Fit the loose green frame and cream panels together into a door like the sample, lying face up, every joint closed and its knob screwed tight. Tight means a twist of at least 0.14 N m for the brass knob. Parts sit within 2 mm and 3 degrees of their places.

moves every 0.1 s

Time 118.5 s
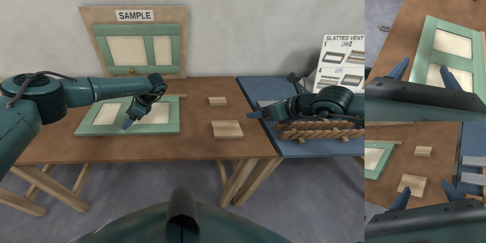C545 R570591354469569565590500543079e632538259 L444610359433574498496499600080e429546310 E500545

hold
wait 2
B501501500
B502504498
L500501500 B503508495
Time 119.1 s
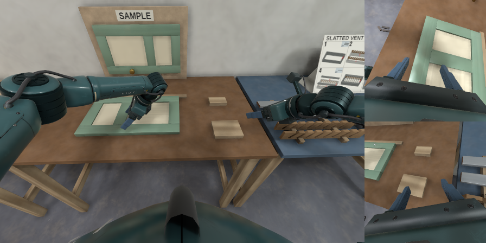C545 R570591354469569565590501543079e632538259 L444609359433574497496500600080e429546310 E500545

B504512492
B506515490
B508519488
B510523486
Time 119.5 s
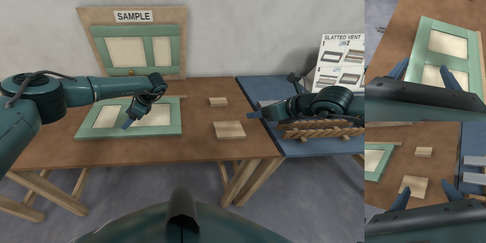C545 R570591354469569565590501543079e632538259 L444609359433574497496500600080e429546310 E500545

B511527484
B513529482
B514531480
B514533479
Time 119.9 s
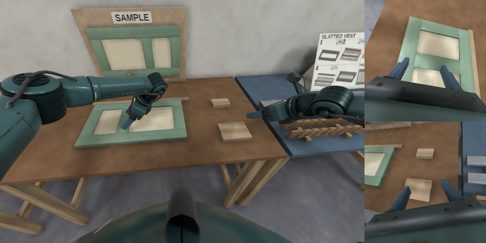C545 R570591354469569565590501543079e632538259 L444609359433574497496500600080e429546310 E500545

B515536478
B516537477
B516538476
B516538476
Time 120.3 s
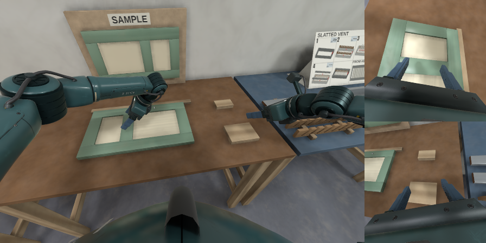C545 R570591354469569565590501543079e632538259 L444610359433574497496500600080e429546310 E500545

B517538476
B517538476
B516538476
B515536477
